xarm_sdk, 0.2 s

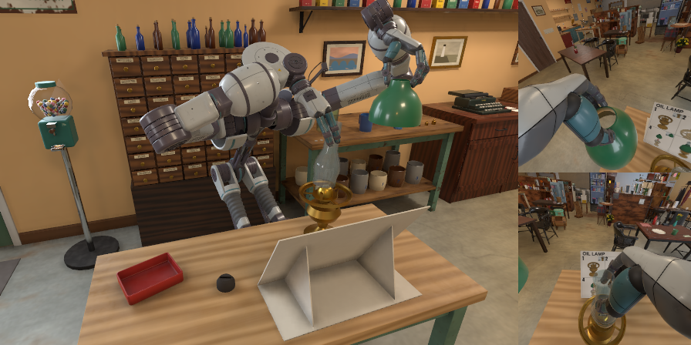R 637 -77 375, 24 37 -90, 86 -51 2, 38, tips 21 26 153, 29 84 155, 5 84 154. L 676 168 533, 20 -32 -93, -86 -51 0, 55, tips 21 -20 153, 30 -94 155, 6 -96 155. Camera 1325 -767 676, -78 48 -41, 52 85 -1
right.set_servo_cartesian([636.5, -77.0, 374.9, 179.0, -26.2, 59.7])
right.set_gripper_position(270)
right.move_thumb(21.1, 26.0, 153.1)
right.move_index(29.4, 84.4, 154.6)
right.move_middle(5.3, 84.0, 154.3)
left.set_servo_cartesian([676.1, 168.1, 533.1, -179.7, -22.2, -59.4])
left.set_gripper_position(392)
left.move_thumb(21.0, -19.6, 153.3)
left.move_index(29.6, -94.2, 154.8)
left.move_middle(5.7, -95.5, 154.9)

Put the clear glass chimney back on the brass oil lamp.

right.set_servo_cartesian([637.0, -75.6, 370.0, 178.4, -26.4, 60.0])
right.set_gripper_position(166)
right.move_thumb(23.3, 52.0, 147.1)
right.move_index(29.1, 68.2, 150.3)
right.move_middle(6.3, 75.4, 151.4)
left.set_servo_cartesian([675.7, 168.2, 534.7, -179.7, -22.2, -59.4])
left.set_gripper_position(286)
left.move_thumb(24.3, -44.7, 149.1)
left.move_index(28.8, -76.3, 151.6)
left.move_middle(6.3, -86.9, 152.6)
